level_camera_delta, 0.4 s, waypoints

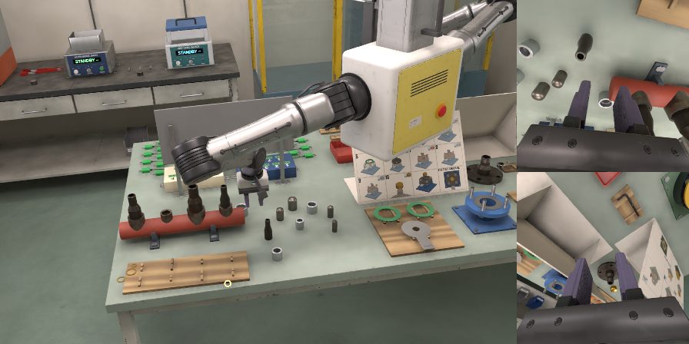R 514 707 1839, 0 100 0, 35 0 94, 34. L -67 897 1381, -1 100 9, -99 0 -13, 33. Base. Camera 1045, -3 50 87, 100 6 0

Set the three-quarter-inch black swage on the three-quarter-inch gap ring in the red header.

R500500500500500500500 L540549491490500499500 B500500500
